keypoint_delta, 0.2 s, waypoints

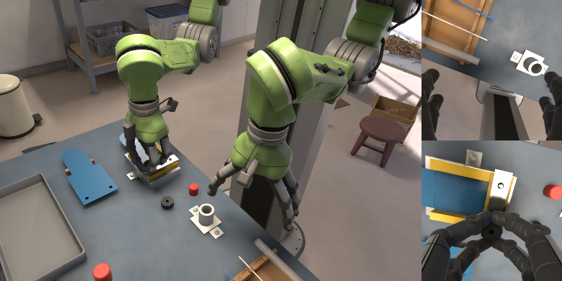R -114 493 524, 0 100 0, 80 0 -60, 0, tips 19 -6 144, 18 5 146, -18 5 145, -18 -6 146. L 100 434 375, 0 100 0, -88 0 48, 126, tips 18 74 147, 18 -74 147, -18 -74 147, -18 74 147. Base. Camera 1377, 3 62 78, 100 -5 0

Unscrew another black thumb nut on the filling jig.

R500499501494499489502499508t499498502i500500501m500500501r500502501 L500500501501500500500499498 B500500500
